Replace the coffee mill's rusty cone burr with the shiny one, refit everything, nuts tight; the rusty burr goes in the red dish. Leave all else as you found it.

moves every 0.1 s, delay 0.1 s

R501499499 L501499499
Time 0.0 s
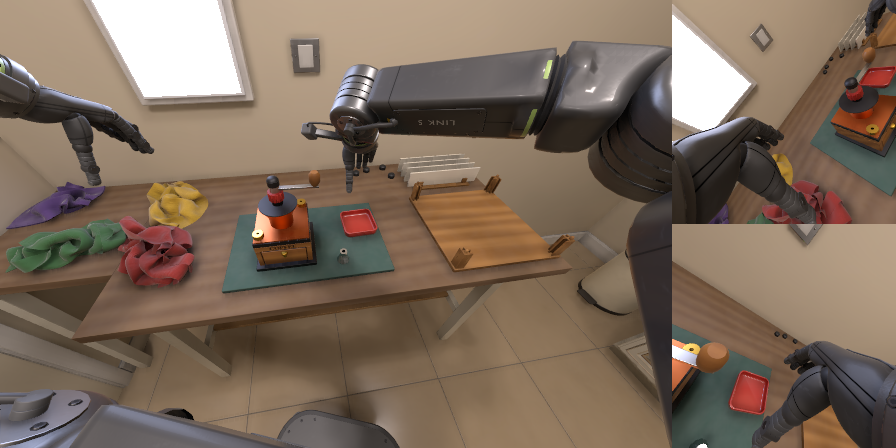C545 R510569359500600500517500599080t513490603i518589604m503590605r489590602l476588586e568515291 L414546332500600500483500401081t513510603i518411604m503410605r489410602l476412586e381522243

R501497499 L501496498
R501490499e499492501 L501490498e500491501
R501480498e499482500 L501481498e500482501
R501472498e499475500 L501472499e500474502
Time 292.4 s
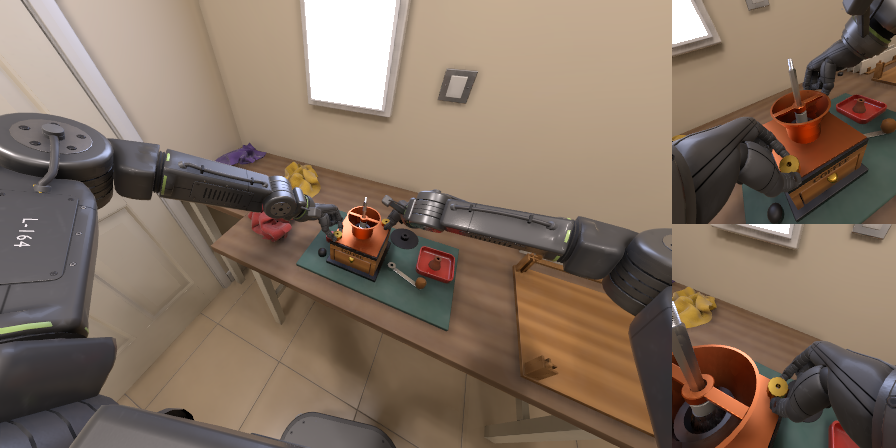C545 R537612365459590517538500593011t510523604i513556605m506538553r491536547l482535543e601557285 L501611354538590479452500412011t514477605i513445605m505462553r492465547l482465543e416535310

R497499502499460499500t500498500i500501500 L498500495500461500500t500502500i500499500
R498499503500455500500t501498500i501501499 L497499497502454500500t500503500i501500500
R500498504501454501500t500497500i500501499 L498498498502453499500t500504500i500500499e511522509
R501497505501454501500t500494501i500504500m500499503r500498502l500499502 L499498497502453499500t500505500i500497499m500501504r500501503l500500501
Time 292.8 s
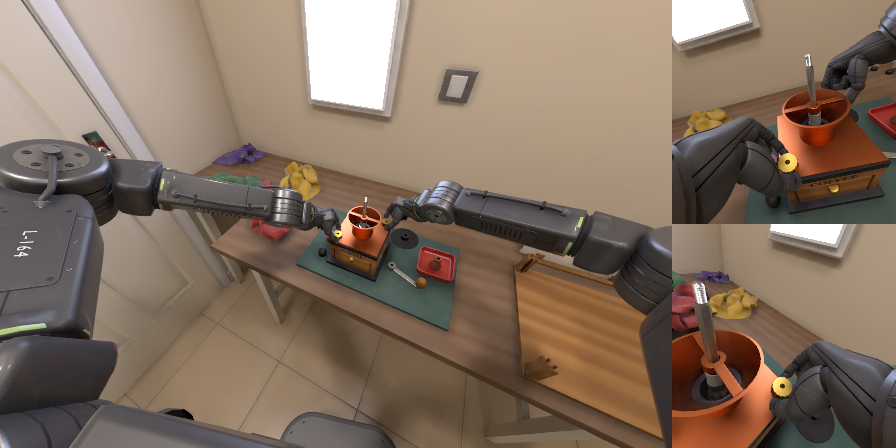C545 R536612365458591496493502600014t510521604i513558605m506538553r491536547l482535543e602556285 L501611353543590497494499400015t513480605i513441606m505462553r492465547l482465543e414545310

R500497503501452501500t502495500m500499506r501497503 L501499496501452500500i499495500m500500505l500502504e539503518
R498498501501451502500t503504500i500497500m499499509r501498508l501498507 L501500495500453500500t499494500i499503501m500501509r500501508l501502507e547492518
R497499499501457503500t502506500i500495500 L501500495500460501500t499494500i499503501e550482515
R497499499501468502500i500495500 L500500496500469501500t499494500i500506500e544480510
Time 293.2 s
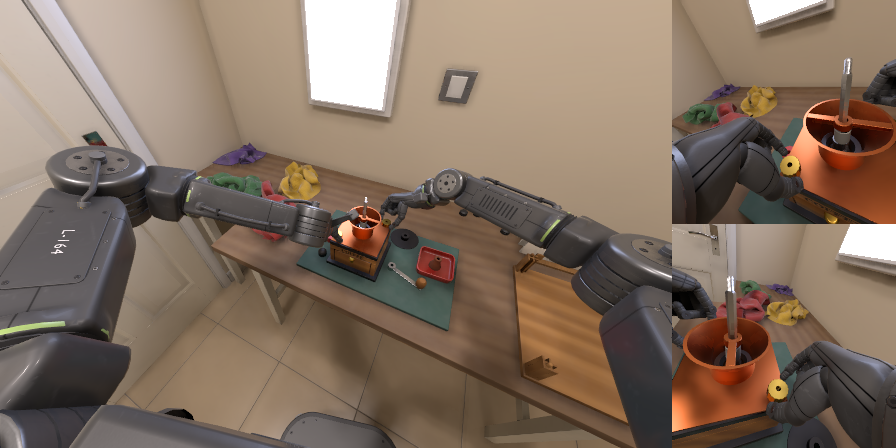C545 R537611366466590474442501581016t512519604i513559605m505536560r492533553l482533548e591565291 L501611353539590520547499412016t513480605i512440606m505464560r492466553l482467548e427544316

R498498498501482501500t500499500i500495500l500500501 Lt500500499i501507500e531482505
Ri500495500 Lt501499499i501504499
Ri500495500 Lt502492498i501508498m500500499r500500499l500500499e510490500
Rt500503499i500497499 L499500499500502501500t502486497i502513496m500500497r500500497l500500498
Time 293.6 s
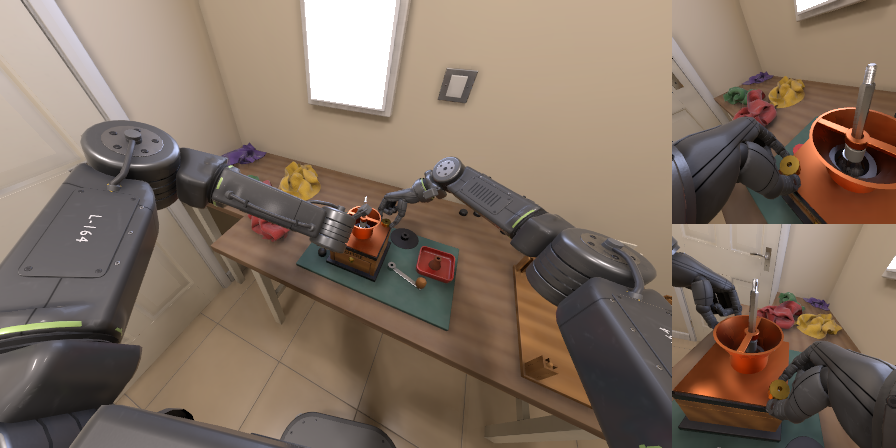C545 R536611366470590468426500567014t512519604i513555606m505536562r492533555l482533550e586566294 L501611353534590528564500423013t512479604i513444606m505464562r492466555l482467550e434539317

Rt501510498i501492497m500500499r500500499l500500499 L499500499500509500500t502483496i502515495
Rt501515497i502487496m501500497r500500497l500500498 L499499500500520500500m500500497l501500498
Rt501515497i502485495l501500498 L499500501500534500500t501487497i501512497m500500497r500500498l501499498e463507491
Rm500500497l501500498 L499500502500545500500t501491498i501508498r500500498
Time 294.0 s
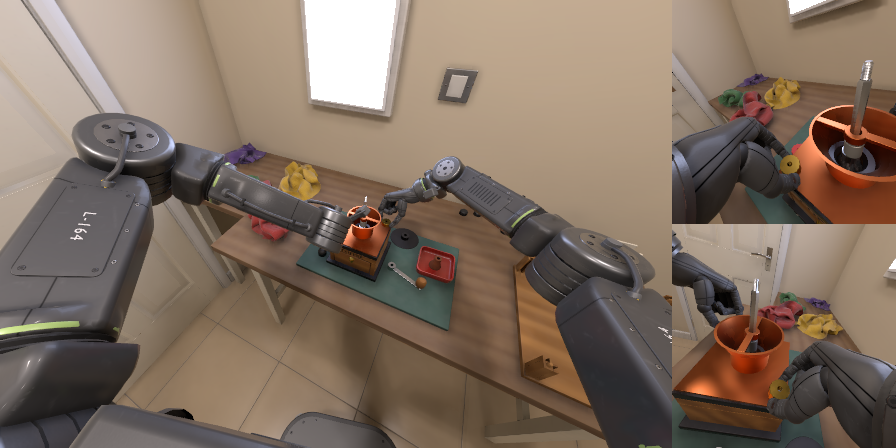C545 R536611366471590468425500567011t512522604i513553605m505536561r492534554l482533549e586566294 L501611353537590523553500415011t513478604i513445605m506464559r492466553l482467548e429538315

Rm500500497r500500498l501500498 L498500502500553500500t500490498i501509498m500500497r500500498l500500498
Rt502514496i503485495r500500498l500500498 L498500502500557500500t499489497i502510497r500500498l500500498e460504483
Rm500500497r500500498l500500498 L499500502500556500500t498488496i502512496m500500497r500500498e472503487
R500499499500502500500r499500498l500500498 L501499501500551499500t496487496i502514496r500500498l500500498e492491494
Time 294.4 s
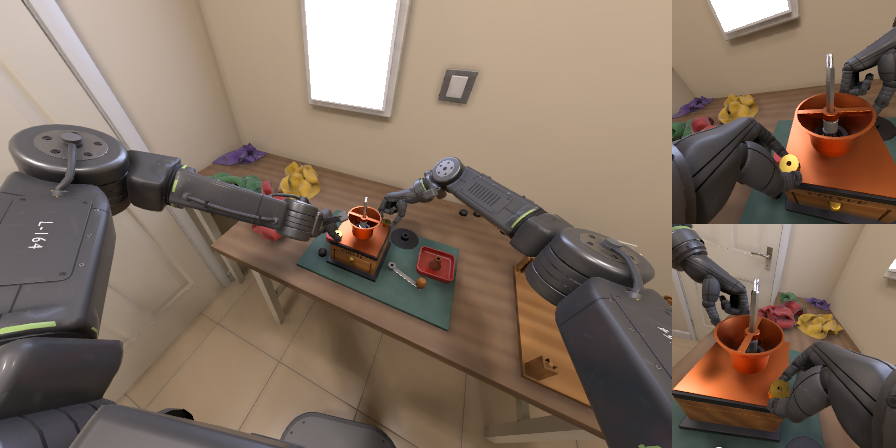C545 R536611366471590468426500567010t512522604i513553605m506536557r492533551l483533546e586566294 L501611353542591497494499400010t516476604i512444605m506464555r492466550l482467545e415539310

R500499498500510500500 L501498501501540498500t495487496i503516495m500499498r500499498l500499498e507485500
R501499498500521500500m500500498r500501498l500501498 L502497501501528498500e510487502
R502499497500535499500 L501497501501515499500t496489496
R502499496500545499500 Lr500499499l500499499
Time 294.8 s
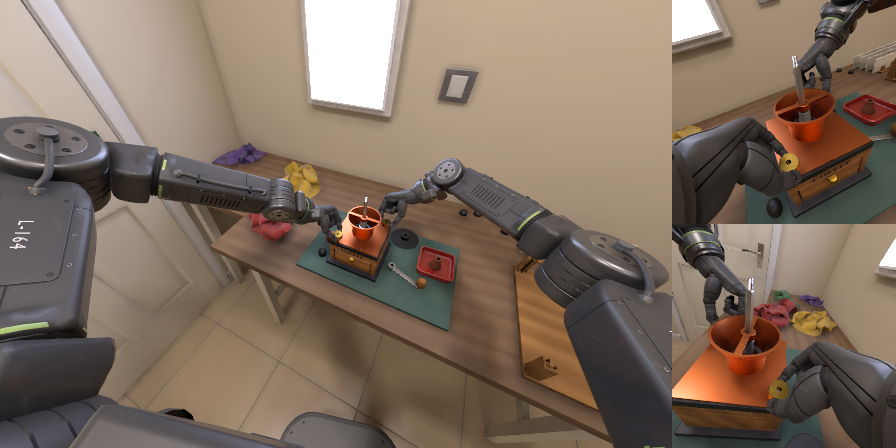C545 R536611366467590472436501577011t512521604i514552605m506537555r492534549l482534544e593565290 L501611353537590478451499413010t514476604i513444605m506463553r492466548l482466543e416535309

R502499495501549500500t502516496i501487495m500501498r500501499l500501499e531466483 Le498507501
R501499494501547501500e519467488
R500500494501546502500e510479494 Le495510500
R499500494500548502500
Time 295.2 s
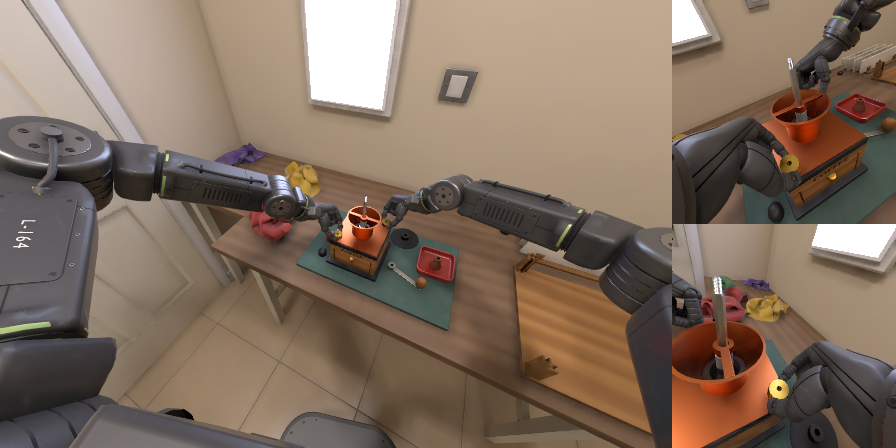C545 R537612366459591494487501599011t512522604i514554605m506537553r492535548l482535543e602555285 L501611354537590477449499414010t514477604i513445605m506463553r492465547l482465543e415537310

R499499496501545501500t504513497r499501499 Lt497486496r499499500e494511499
R499498498502538501500
R500499499502526500500
R500499499501514500500t507512497
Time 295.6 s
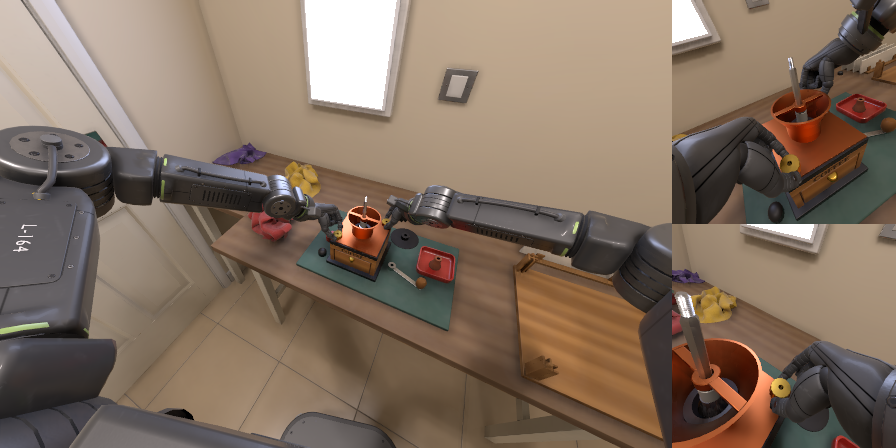C545 R536611365459590515534500594010t509523604i514555606m506538553r491536547l482535543e601556286 L501611354537590477449499414010t514477604i513445605m506463553r491464547l482465543e414539309

hold
hold
hold
hold
